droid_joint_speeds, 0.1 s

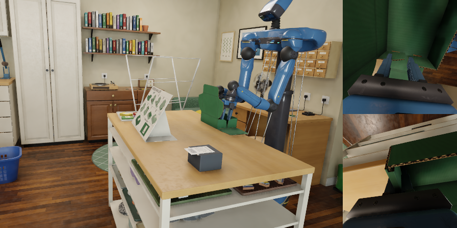R joints -19 -1 112 -5 -97 19, 453 -104 850, 25 -1 -97, 2 100 0, 13. L joints -13 7 113 1 -112 99, 477 125 907, 14 -4 -99, -99 6 -14, 43. Torso joints 689. Base. Camera 1486 1577 1309, -38 -90 -22, -93 38 5

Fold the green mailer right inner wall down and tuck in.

[0.00, -0.01, 0.01, 0.01, 0.01, 0.00, 0.91, 0.11, -0.05, 0.29, 0.12, -0.12, -0.01, 0.53, 0.001, 0.000, 0.000, 0.00]
